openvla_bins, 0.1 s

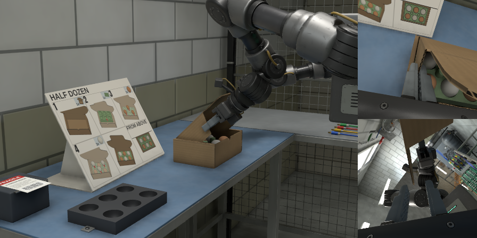R 231 -94 1659, -38 17 -91, 59 80 -10, 28. L 89 25 1492, -66 56 50, 48 -19 85, 2. Base. Camera 1308, 0 -98 -20

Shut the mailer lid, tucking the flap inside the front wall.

128 127 128 121 127 127 65 128 128 128 128 128 128 0 128 128 128
